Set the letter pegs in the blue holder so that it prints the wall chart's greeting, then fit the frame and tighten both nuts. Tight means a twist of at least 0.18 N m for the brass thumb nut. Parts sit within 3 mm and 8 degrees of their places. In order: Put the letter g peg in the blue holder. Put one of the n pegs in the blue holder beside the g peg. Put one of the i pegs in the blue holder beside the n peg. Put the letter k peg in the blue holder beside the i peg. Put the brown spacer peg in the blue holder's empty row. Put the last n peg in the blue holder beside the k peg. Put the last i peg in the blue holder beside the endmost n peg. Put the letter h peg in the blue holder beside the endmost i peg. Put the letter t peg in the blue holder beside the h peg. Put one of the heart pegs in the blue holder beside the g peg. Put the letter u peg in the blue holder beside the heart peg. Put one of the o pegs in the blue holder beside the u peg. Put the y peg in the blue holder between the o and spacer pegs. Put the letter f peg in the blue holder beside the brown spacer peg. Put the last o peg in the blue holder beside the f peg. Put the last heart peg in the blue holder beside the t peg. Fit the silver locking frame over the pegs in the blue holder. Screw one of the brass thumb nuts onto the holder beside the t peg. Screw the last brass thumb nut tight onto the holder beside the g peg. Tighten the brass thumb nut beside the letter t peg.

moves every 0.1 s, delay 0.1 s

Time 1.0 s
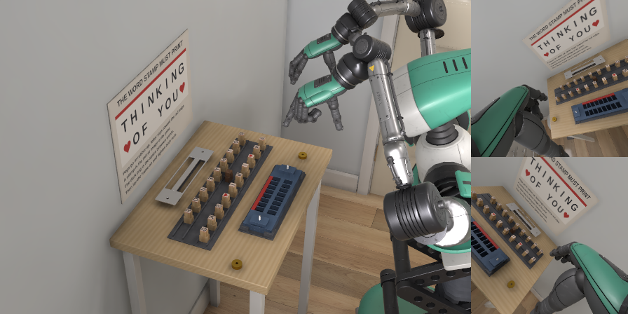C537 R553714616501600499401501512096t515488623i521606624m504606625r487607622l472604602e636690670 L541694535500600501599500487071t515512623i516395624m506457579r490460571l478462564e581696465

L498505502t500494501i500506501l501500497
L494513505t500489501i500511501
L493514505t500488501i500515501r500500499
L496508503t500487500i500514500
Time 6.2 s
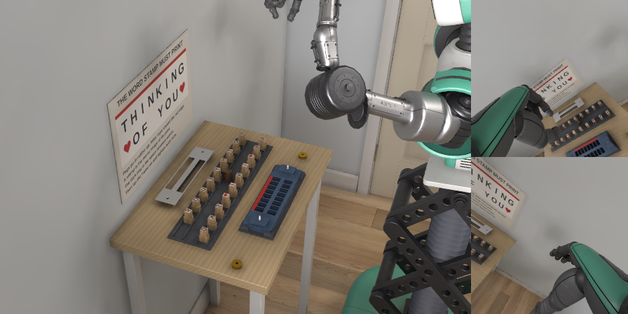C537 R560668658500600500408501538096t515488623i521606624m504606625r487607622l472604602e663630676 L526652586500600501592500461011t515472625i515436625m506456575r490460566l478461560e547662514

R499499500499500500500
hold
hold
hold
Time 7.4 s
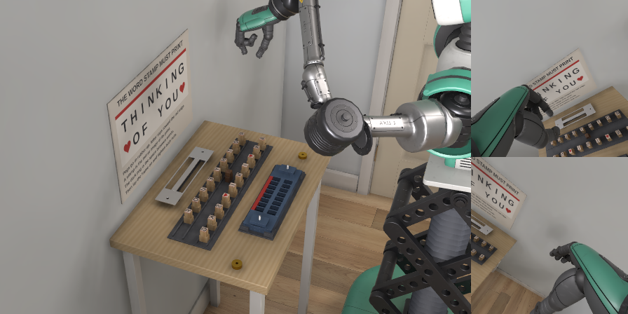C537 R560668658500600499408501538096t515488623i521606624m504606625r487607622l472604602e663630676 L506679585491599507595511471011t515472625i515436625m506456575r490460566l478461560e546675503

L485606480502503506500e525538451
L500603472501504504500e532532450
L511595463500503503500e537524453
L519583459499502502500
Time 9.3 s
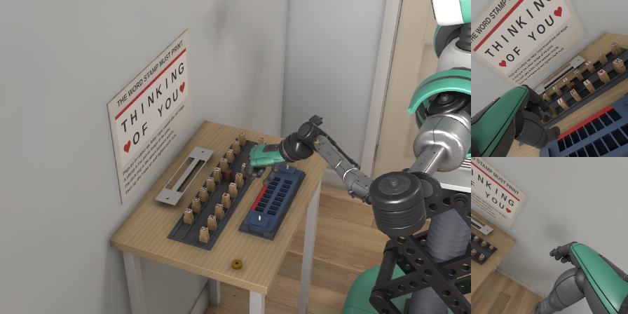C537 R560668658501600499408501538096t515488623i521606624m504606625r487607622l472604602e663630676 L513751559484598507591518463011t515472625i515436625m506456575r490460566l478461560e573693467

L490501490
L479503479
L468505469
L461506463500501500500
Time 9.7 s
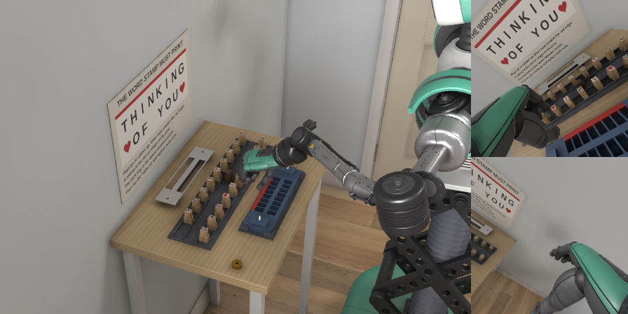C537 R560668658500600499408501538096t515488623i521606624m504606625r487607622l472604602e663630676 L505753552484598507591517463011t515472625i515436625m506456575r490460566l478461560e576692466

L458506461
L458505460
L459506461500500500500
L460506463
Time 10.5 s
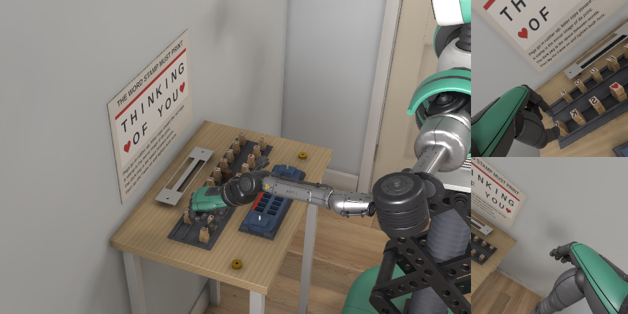C537 R560668658500600499408501538096t515488623i521606624m504606625r487607622l472604602e663630676 L479760527484599507591517462011t515472625i515436625m506456575r490460566l478461560e574693466

hold
hold
hold
L500504500
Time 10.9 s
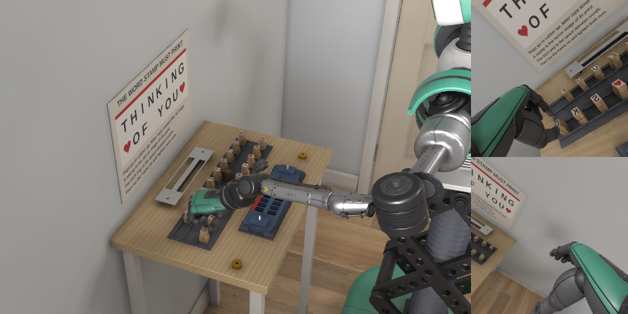C537 R560668658500600499408501538096t515488623i521606624m504606625r487607622l472604602e663630676 L478760527484598507591517462011t515472625i515436625m506456575r490460566l478461560e574693467

L500510500500499500500
L500512500
L500511500
hold
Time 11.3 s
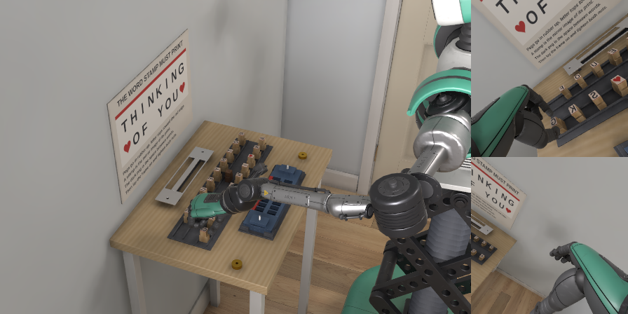C537 R560668658501600499408501538096t515488623i521606624m504606625r487607622l472604602e663630676 L478764527484598507591517463011t515472625i515436625m506456575r490460566l478461560e573694467

L501503500
L500500500
hold
hold
Lt500497500i500501500
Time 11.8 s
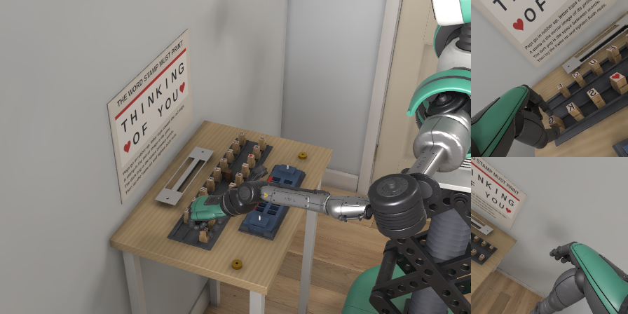C537 R560668658500600499408501538096t515488623i521606624m504606625r487607622l472604602e663630676 L478765527484598507591517463011t515472625i515436625m506456575r490460566l478461560e573695467

Lt501490498i501509498m500500499r500500499l500500499
Lt500497500i500502500r499500500
Lt500493498i501506498r500500499
Lt501486496i502513496m500500497r500500497l501499498
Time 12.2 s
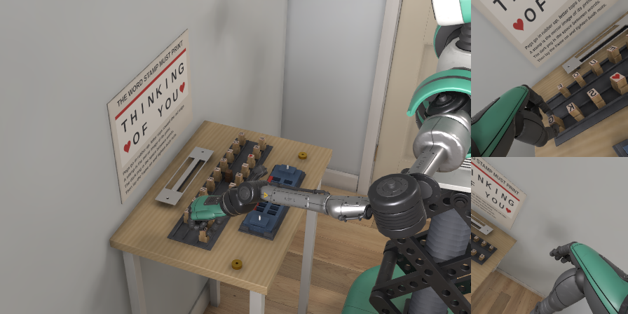C537 R560668658501600499408501538096t515488623i521606624m504606625r487607622l472604602e663630676 L478765527484598507591517463005t515468624i516439625m506456574r490460566l478461559e573695467

Lt502480493i503518493l501499497
L501492500m500500497r500500497
L501479501i503516494m500500497r500500497l501500498
L507468506498500499500t501484494i502515495m500500497l500500498
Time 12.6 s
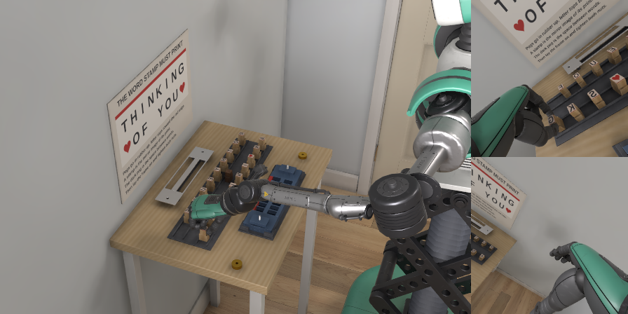C537 R560668658501600499408501538096t515488623i521606624m504606625r487607622l472604602e663630676 L478762527484598507591518463003t515466624i516440625m506456570r490460562l479460556e574694467

L519465516495500498500t501485495i502514495m500500497r500500497l500500498
L532472525493500497500t501486496i501513496m500500497l500500498
L541485532491500496500t501488496i502512496m500500497r500499497l500499498
L545496535491500496500i502511496m500500497l500499498
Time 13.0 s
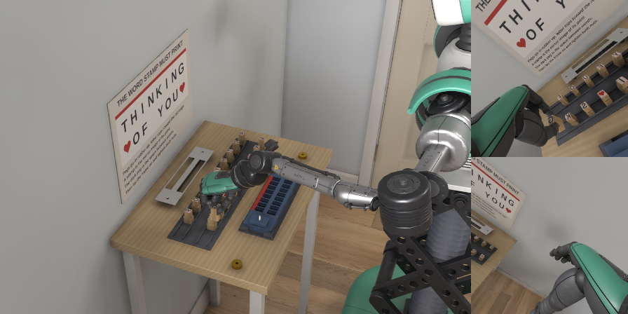C537 R560668658501600499408501538096t515488623i521606624m504606625r487607622l472604602e663630676 L490751535487599498592511462003t515466624i516440625m506456566r490460559l479460553e576691465

L545500536491500496500t501490497i501509497m500500497r500499498l500499498
L545502535492500496500t501491498i501508498r500499498
L543505534492500496500m500499498l500499499e483507512
L534512526494500497500r499499499
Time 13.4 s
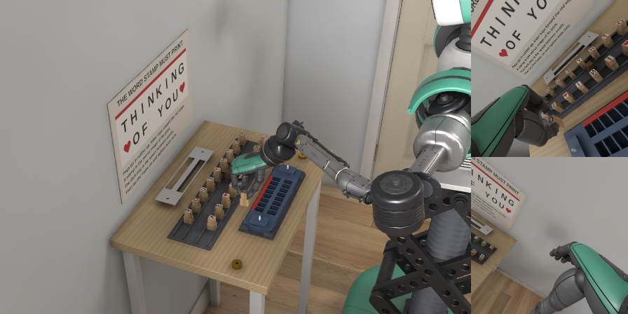C537 R560668658501600499408501538096t515488623i521606624m504606625r487607622l472604602e663630676 L508752548492599487592502461004t515466624i516440625m506456563r490458556l478459551e571693469

L518519514t501493498i501507498r499498499
L507520505t501495498i501504498m500500501r500499500
L501511501t501496499i501503499m500501502r500500502l501501501
Lt500497499i500502499m500501504r500501503l501501502
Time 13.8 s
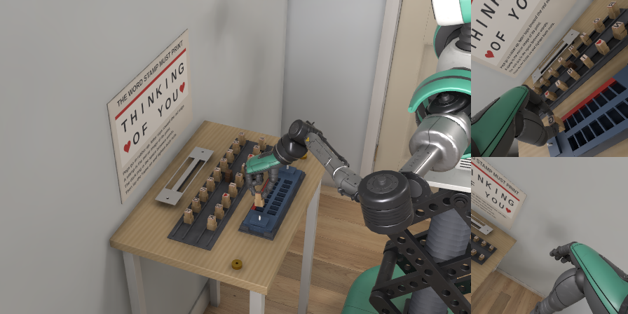C537 R560668658501600499408501538096t515488623i521606624m504606625r487607622l472604602e663630676 L513758552493598484592500461004t515467624i516439625m507455564r490458556l478458551e569696471

Lt501494498i501506498r500501503l501501503
Lt501490497i501510497m500500501r500500501l500500501
L500500500t501488496i501512496m500499498r500499499l500500499
L500501499t501485495i502514495r500499498l500499498
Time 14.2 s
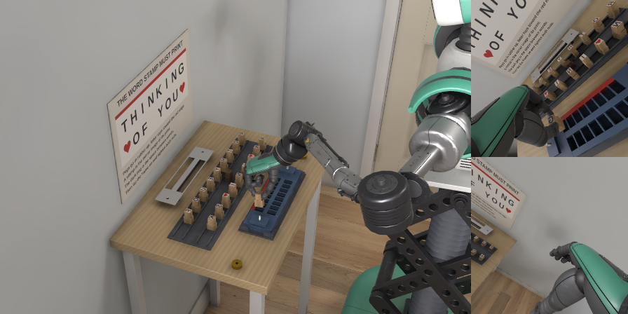C537 R560668658500600499408501538096t515488623i521606624m504606625r487607622l472604602e663630676 L513758552493598484592500461003t515466624i516440625m507456566r490458559l478459553e569696471

L501503499m500499498r500499498
L501504499501500501500r500499498l500499499
L501504499t502485495m500500499l500500499
L501504499
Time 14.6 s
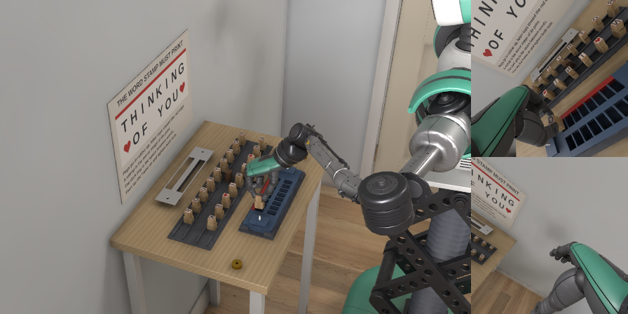C537 R560668658501600499408501538096t515488623i521606624m504606625r487607622l472604602e663630676 L513760552493599485592501461003t515466624i516440625m507455564r490457556l478458551e569696471

L500504500500500501500
L499503502
L499502503501500500500
L500503499506500501500
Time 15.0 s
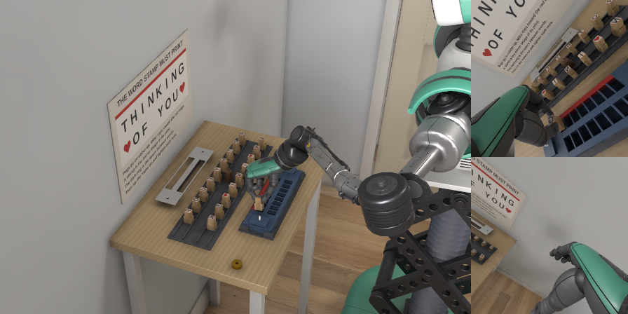C537 R560668658501600499408501538096t515488623i521606624m504606625r487607622l472604602e663630676 L513761552492599485592501461003t515466624i516440625m507455563r490457556l478458551e569697471

L501504495511500503500
L502506492514499504500
L502507492514500503500
L501506495510500502500
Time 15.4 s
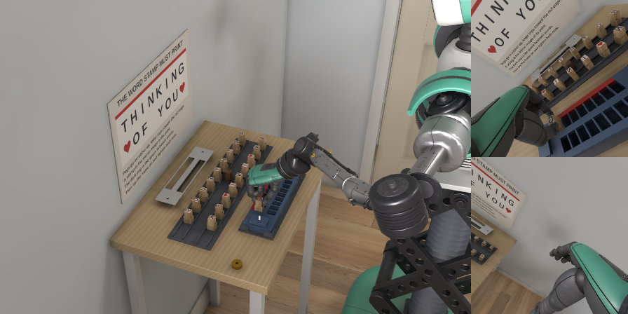C537 R560668658500600499408501538096t515488623i521606624m504606625r487607622l472604602e663630676 L513763551488599499592511462003t515466624i516440625m507455563r490457556l478458551e574694467

hold
hold
hold
hold
Lt501493498i501507498
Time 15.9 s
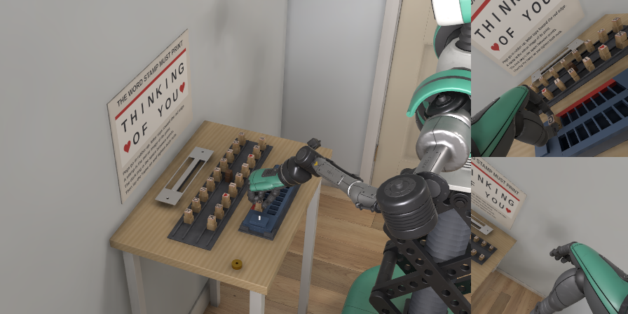C537 R560668658501600499408501538096t515488623i521606624m504606625r487607622l472604602e663630676 L513764550487599506592514463003t515466624i516440625m507455563r490457556l478458551e577693465

Lt499500500i500501500
Lt500501500i500499500
Lt500502500i500499500
Li500499500
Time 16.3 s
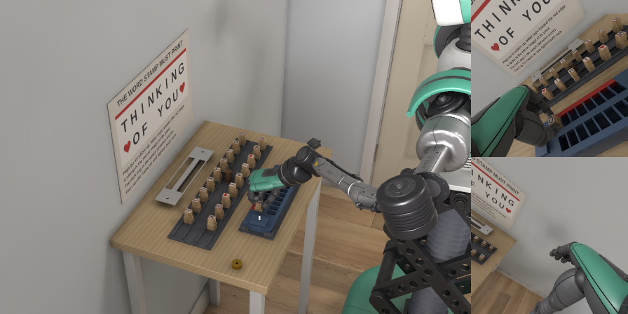C537 R560668658501600499408501538096t515488623i521606624m504606625r487607622l472604602e663630676 L513764550487599506592514463007t515468624i516438625m507455563r490457556l478458551e577693465

Li500499500
L501495500
L501485500
L500479503t500502500m500500502r500501502l500501501
L500480509i500499500m500499504r500500504l501503503
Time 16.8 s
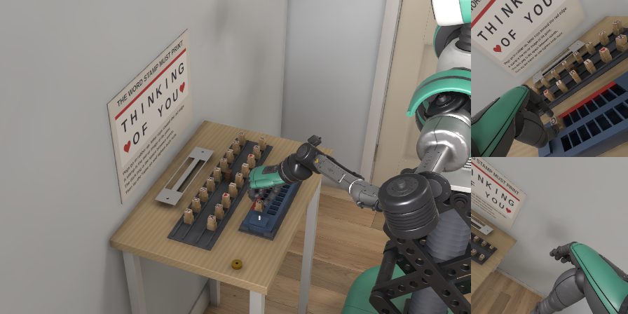C537 R560668658501600499408501538096t515488623i521606624m504606625r487607622l472604602e663630676 L514761550487599506592514463007t515468624i516437625m507455563r490457556l478458551e577692464

L499486521t500502500m500500505r500501504l500501504
L500494536m500503506r500503504l501501503
L499498548500500501500t500501500i500499500m500502506r500503504
L500500553r500501504l500499503
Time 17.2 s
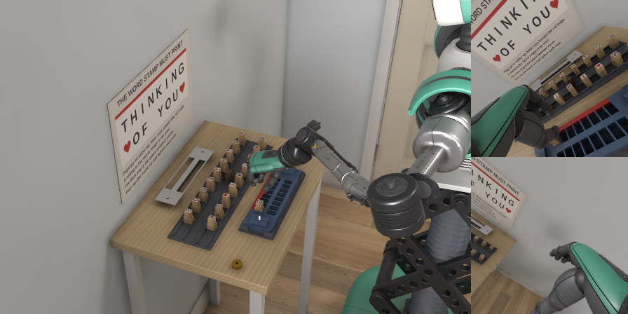C537 R560668658500600499408501538096t515488623i521606624m504606625r487607622l472604602e663630676 L513756563487599506592514463009t515470624i516436625m507457571r490460562l478461555e569697471

L500500555500501501500m499499503r500499504l500500503e465522539
L500500555i499500500r500500502l500500503e467519544
L500500555500500502500m500500502r500500502e470518546
L501500554501500502500m500500501e475518548
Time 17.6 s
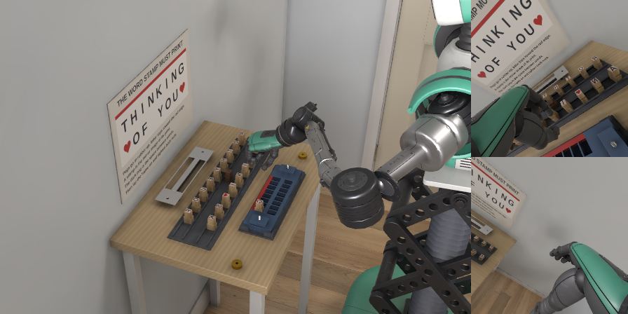C537 R560668658500600499408501538096t515488623i521606624m504606625r487607622l472604602e663630676 L513756583487599506591515462010t515471624i515435625m506457573r490460565l478460558e558704484

L501500554l501500501e479515549
L500500554e482512550
L500504547500500501500
L500510534
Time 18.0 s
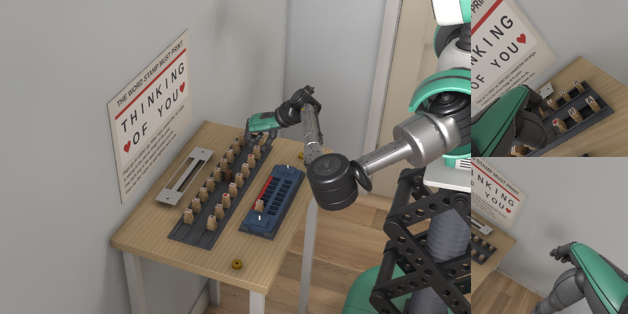C537 R560668658501600499408501538096t515488623i521606624m504606625r487607622l472604602e663630676 L514757607485599506591516462010t515471624i515435625m506457574r490460566l479460559e548711509

L500511519501500502500
L501507508501501501500
hold
hold
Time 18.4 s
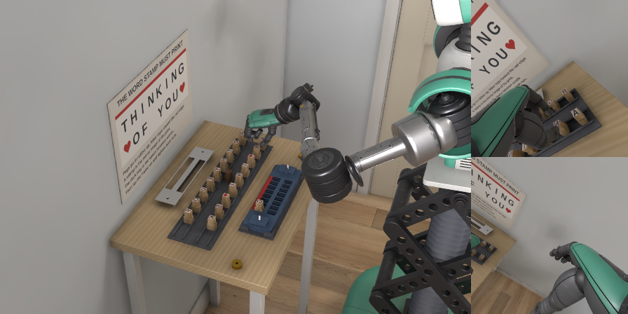C537 R560668658500600499408501538096t515488623i521606624m504606625r487607622l472604602e663630676 L513760612484599507591517462010t515471624i515435625m506457574r490460566l479460559e548713513

hold
L500506499
L500511499500499500500
L500513499
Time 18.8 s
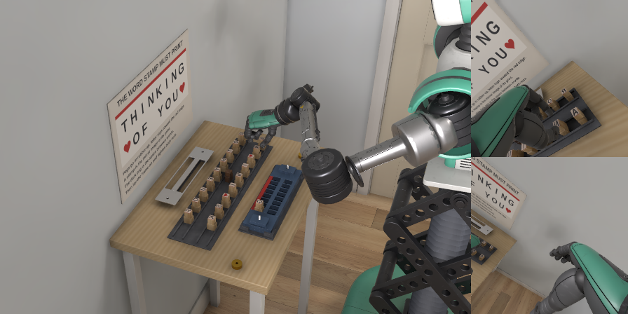C537 R560668658500600499408501538096t515488623i521606624m504606625r487607622l472604602e663630676 L513762612484599507591517462010t515471624i515435625m506457574r490460566l479460559e548714513

L500511500
hold
L500502500
hold
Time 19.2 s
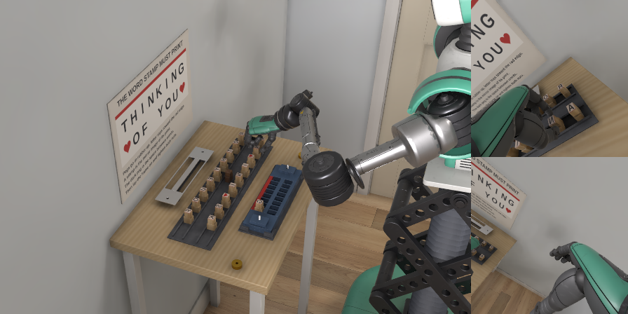C537 R560668658500600499408501538096t515488623i521606624m504606625r487607622l472604602e663630676 L513765612484598507591517462010t515471624i515435625m506457574r490460566l479460559e549716514

hold
Lt500496500i500504500
hold
Li501504500
Lt500494498i501506498r500500499
Lt502484495i503516495m500500497r500500497l500500498
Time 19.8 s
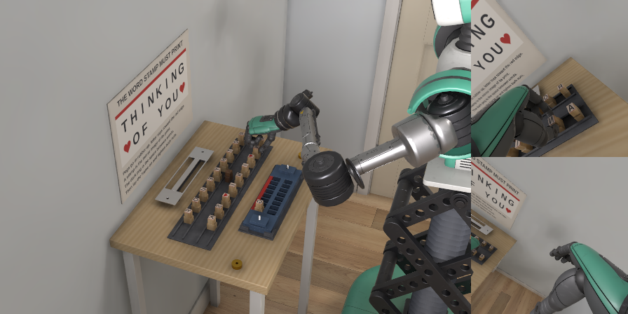C537 R560668658501600499408501538096t515488623i521606624m504606625r487607622l472604602e663630676 L513765612484598507591517462005t515468624i516438625m506457574r490460566l479460559e549716514

Lt503476490i504523490
L500492500m500500497r500500497l500500497
L500479499t502477491m500500497r500500497
L500468490499500500500t502479492i502520491m500500497r500500497l501499498e496484491
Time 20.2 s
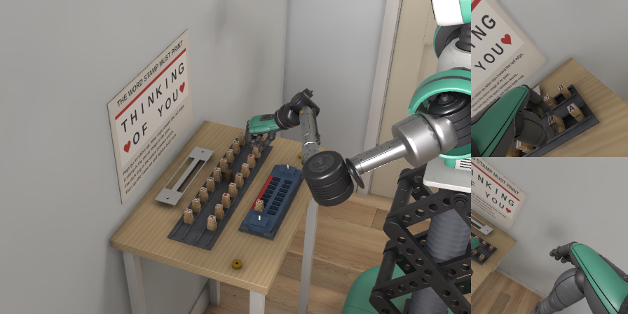C537 R560668658501600499408501538096t515488623i521606624m504606625r487607622l472604602e663630676 L513763612484598507591517462002t515465623i517440625m506457571r490460563l479460557e548715514

L501466474496500498500t503481493i502519492m500500497r500500497l501499498e498479479
L501473459494500497500t503482494i502517494m500500497r500500497l500499498e503480468
L501486448493500497500t503484495i502515495m500500497l500500498e509484460
L501496442493500497500t502485495i502513495m500500497r500499497l500500498e514485455
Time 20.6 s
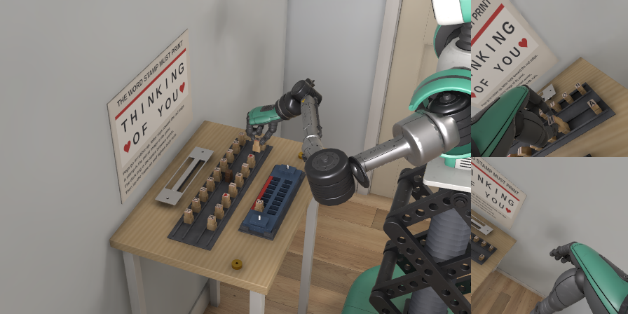C537 R560668658500600499408501538096t515488623i521606624m504606625r487607622l472604602e663630676 L514751597486599500591513462002t515466624i516440625m506456567r490460559l479459554e549707502

L501500441493500497500t502487496i502511496m500500497l500499498e518485455
L501500441493500496500t502489497i501509497m500499498
L501500441492500496500t502490497m500499498r499499499l500499499
L501503443493499497500i501509497
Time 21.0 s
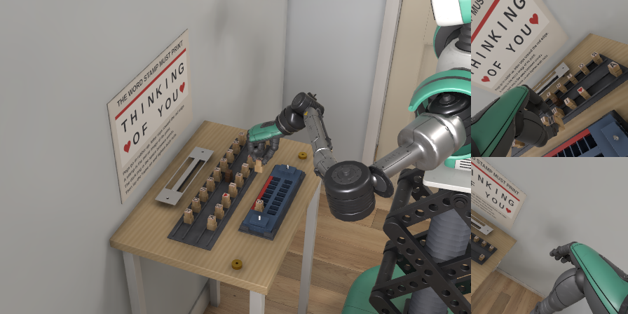C537 R560668658500600499408501538096t515488623i521606624m504606625r487607622l472604602e663631676 L514751573490599491592505461003t515466624i516440625m506456564r490459557l478458552e558701483

L502507447494499497500m500499499r499499499l500500499
L501514460495500498500
L501521479
L500521494
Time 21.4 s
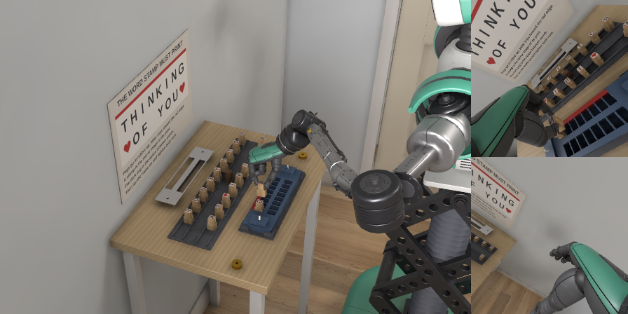C537 R560668657500600499408501538096t515488623i521606624m504606625r487607622l472604602e663631676 L515756557493599484592501461004t515466624i516440625m506455563r490458556l478458551e566697473

hold
L500503501
hold
hold
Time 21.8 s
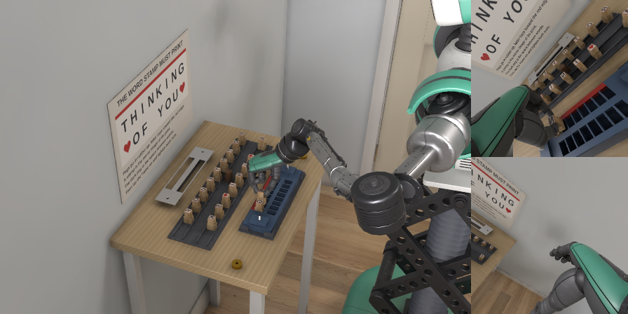C537 R560668658501600499408501538096t515488623i521606624m504606625r487607622l472604602e663631676 L515760556493598484592500461004t515466624i516440625m506455562r490458556l478458551e566698473

L500502499500500499500
L500504499500500498500
L499504501
L499502503
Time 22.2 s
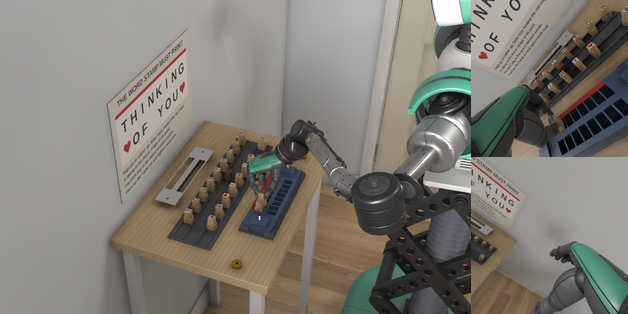C537 R560668658500600499408501538096t515488623i521606624m504606625r487607622l472604602e663630676 L515761556495599484592499461004t515466624i516440625m506455562r490458556l478458551e566698473

L500503500505499501500
L501504495511499502500
L502506492515500503500
L502507492515500504500
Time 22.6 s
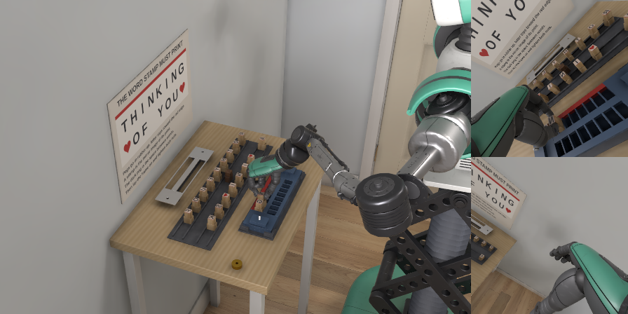C537 R560668658501600499408501538096t515488623i521606624m504606625r487607622l472604602e663631676 L515763556493600496592505462004t515466624i516440625m506455562r490458556l478458551e571697470

L502506495
L501503498504500501500
Lt502489496i502510497r500499500
hold
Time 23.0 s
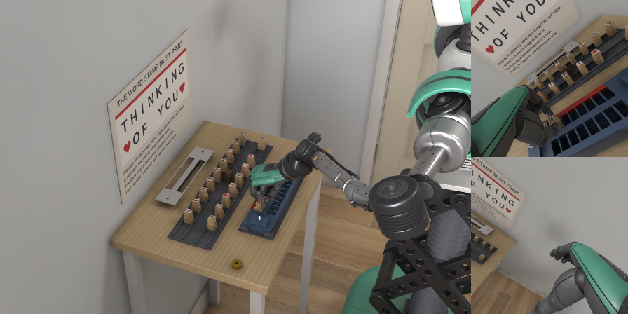C537 R560668658500600499408501538096t515488623i521606624m504606625r487607622l472604602e663630676 L515764555490599505592511462004t516466624i516440625m506455562r490458556l478458551e574695467

Lt502488496i502511496
Lt500494498i500506498
Lt499500500i499500500r500501500
Lt500501500i500499500
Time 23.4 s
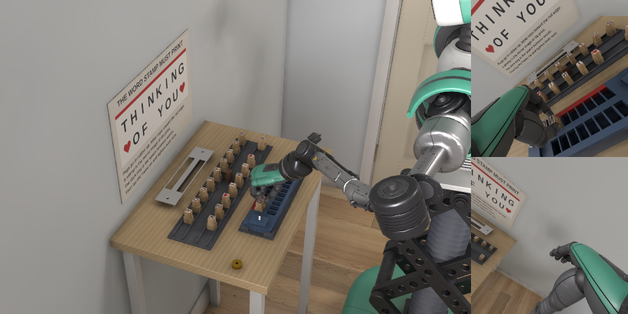C537 R560668658500600499408501538096t515488623i521606624m504606625r487607622l472604602e663631676 L515764555490599505592511462006t515468624i516438625m506455562r490458556l478458551e574695467

L500500500t500502500i500498500
Lt500502500
hold
L500494500
L500485500t500502500i500499500m500501505r500500503l500501504
L497479502i500498500m500501504r500501504l500501503
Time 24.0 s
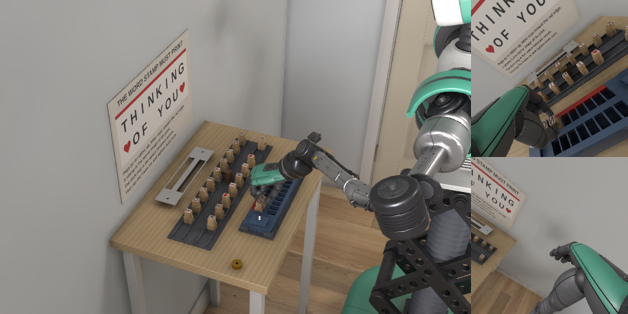C537 R560668658501600499408501538096t515488623i521606624m504606625r487607622l472604602e663631676 L515762555490599505592511462008t515469624i516437625m506455563r490458557l478459552e574694467

L493480505t500502501m500501507r500501507l501502506
L485487512m500500503l501501503
L475494519500501502500m500502505r500501504l500500503
L468500525501501503500m500501504r500500502l500500502e475512522
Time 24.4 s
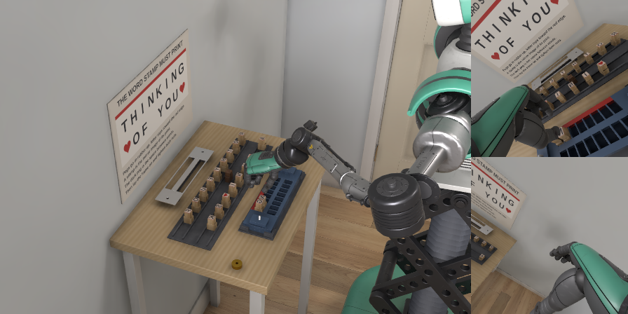C537 R560668658500600499408501538096t515488623i521606624m504606625r487607622l472604602e663630676 L509756559489599505592512462010t515471625i516435625m507457570r490460564l478460557e570696470

L465502527501501504500r500500502l501501502
L469505524501501504500l501501502
L479511517501501503500m500499502r500500501
L488512509
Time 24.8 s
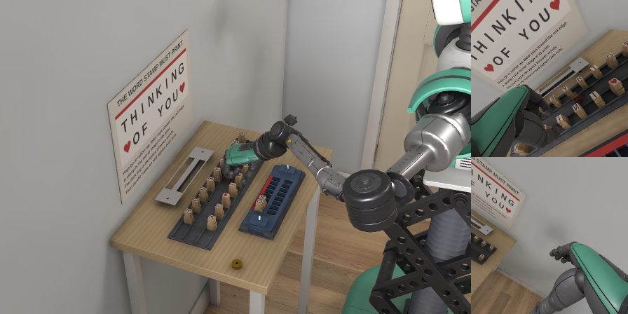C537 R560668658501600499408501538096t515488623i521606624m504606625r487607622l472604602e663630676 L498757568486599506591515461010t515471625i516435625m507457573r490460566l479461559e563700477

hold
L499502500
hold
L501500500500500501500
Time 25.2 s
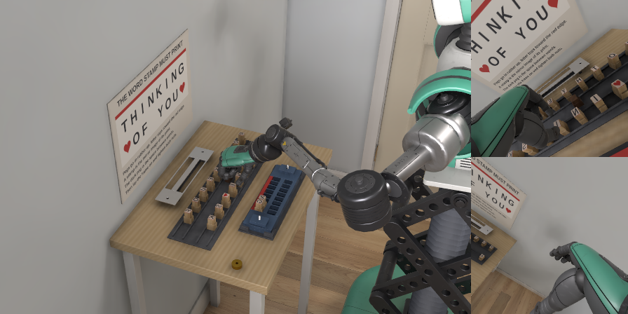C537 R560668658501600499408501538096t515488623i521606624m504606625r487607622l472604602e663630676 L496760569485599507590517461010t515471625i516435625m507457574r490460566l479461559e561702480

hold
hold
L500505499500499500500
L500510499
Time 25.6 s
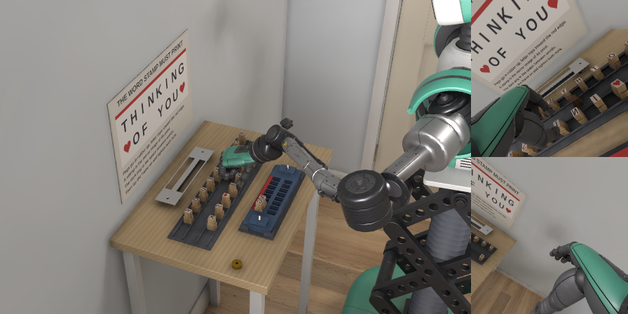C537 R560668658501600499408501538096t515488623i521606624m504606625r487607622l472604602e663630676 L496760569484598507590517461010t515471625i516435625m507457574r490460566l479461559e561702480

L500513500500499500500
L500511501
L500507501
L500502500
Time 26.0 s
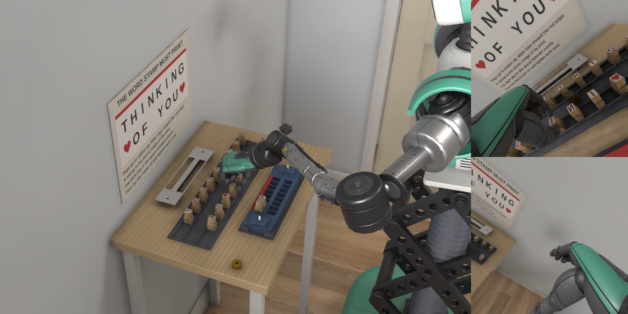C537 R560668658501600499408501538096t515488623i521606624m504606625r487607622l472604602e663630676 L496765569484599506591517462010t515471625i516435625m507457574r490460566l479461559e561704481

hold
hold
Lt500495500i500503501
hold
Li500504500
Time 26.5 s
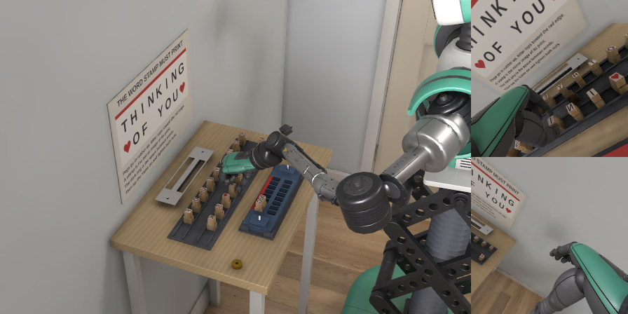C537 R560668658500600499408501538096t515488623i521606624m504606625r487607622l472604602e663630676 L496765569484598506591517462008t515469625i516436626m507457574r490460566l479461559e561704481

Lt500495499i500504499
L501494500t500499499i500502499
L501483500i500502500
L505472498498500499500
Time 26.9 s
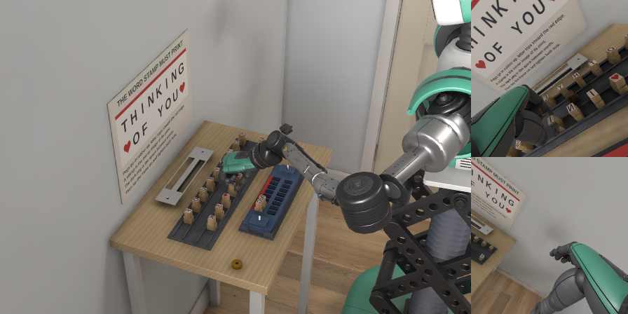C537 R560668658501600499408501538096t515488623i521606624m504606625r487607622l472604602e663630676 L496763569484598506591517462005t515468624i515438625m507456574r490460566l479461559e561703480

L514466495494500497500
L526471490490499496500t501494499i501505498m500500499r500500499l500500499
L536482487487499495500t501490498i502509497m500500497r500500497l500500497
L539497485487500494500t501491498i501507498l501500497
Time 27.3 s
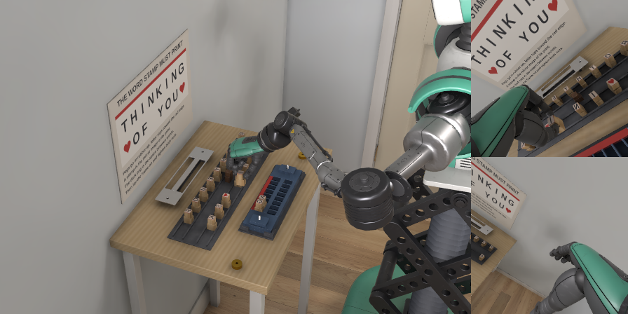C537 R560668658501600499408501538096t515488623i521606624m504606625r487607622l472604602e663630676 L505752565488599495592509461004t515467624i516440625m507456573r490460565l479461558e562699478

L536509486489500495500m500500497r500500497e503495496
L526517490493500496500t500493498i500506498m500500497r500500497l501499498
L513520495t500495498i500505498m500500497l500500498
L504518498t500496499i500503499m500500497r500499497l500499498
